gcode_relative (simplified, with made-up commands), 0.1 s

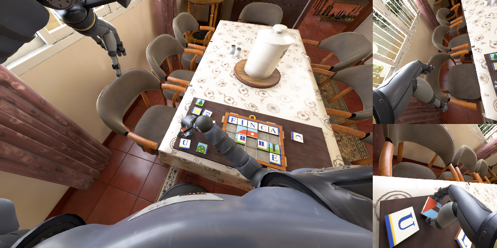R 466 -80 29, 0 0 -100, 94 35 0, 51, tips 15 13 124, 24 78 125, 6 79 125, -10 40 61, -21 40 55. L 539 131 420, 0 0 -100, -100 0 0, 96, tips 15 12 123, 21 -106 124, 4 -106 125, -13 -107 122, -28 -104 102. Base. Camera 118 -12 653, 53 -10 -84, -18 -98 0

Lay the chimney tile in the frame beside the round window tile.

T1 G91 G1 X0.1 Y-0.1 Z0.7 A0.0 B0.0 C0.0 S36.2
T1 M100 (ring) 0.1 0.1 -1.1
T1 M100 (little) -0.6 -0.2 -1.3
